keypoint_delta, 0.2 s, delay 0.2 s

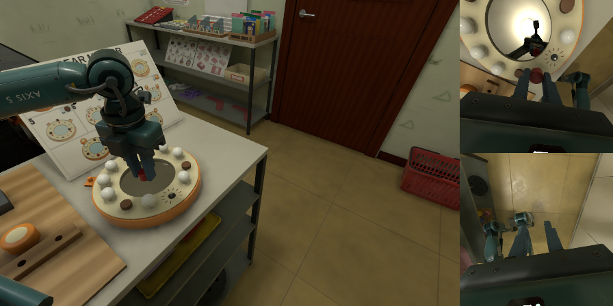R 386 290 95, 0 100 0, 93 0 -36, 30. L -182 330 342, 0 100 -1, 95 0 -33, 24. Base. Head 17 39. Camera 448, 0 63 78, 100 0 0

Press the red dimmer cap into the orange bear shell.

R500501500500499500500499500 L546515504480501505525501495 B500500500 E500500
